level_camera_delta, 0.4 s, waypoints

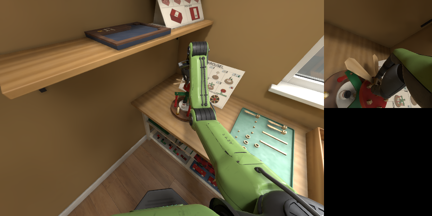R 150 372 573, 22 97 -3, -27 9 96, 6, tips 15 32 124, 15 61 126, 7 44 68, -10 41 60. Base. Camera 642, 0 73 68, 100 0 0

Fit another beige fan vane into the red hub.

R501513500502499499494t501505499i501495499m500500500r500500500 B500500500
